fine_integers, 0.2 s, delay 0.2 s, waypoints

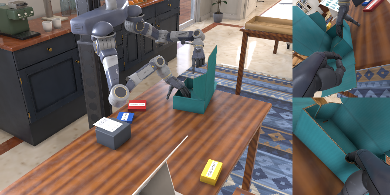R 453 -105 775, 3 -6 -100, 99 12 2, 96, tips 15 -12 123, 21 99 126, 4 107 125, -12 107 122, -28 104 102. L 486 204 821, 7 -21 -98, -19 96 -21, 0, tips 33 -78 94, 29 -110 121, 5 -40 64, -10 -37 59, -22 -38 55. Base. Camera 821 -1569 1596, -31 82 -48, 94 34 -3
45332,-10496,77502,20375,23054,-456,9600,1508,-1249,12292,2080,9918,12593,367,10669,12517,-1230,10664,12192,-2826,10403,10244,48600,20380,82071,-2992,30614,-3287,0,3298,-7812,9428,2900,-11019,12142,533,-4004,6408,-1012,-3723,5868,-2204,-3787,5461,0,0,0

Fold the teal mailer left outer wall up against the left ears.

44755,-10790,75734,20715,23568,-1357,8492,1481,-1265,12286,1883,9441,12717,521,9148,12856,-1226,10604,12226,-2795,10388,10238,53316,20022,82884,-2128,31114,-3141,0,3273,-7789,9459,2915,-10988,12120,538,-3997,6433,-1020,-3726,5863,-2179,-3798,5464,-15,1,5
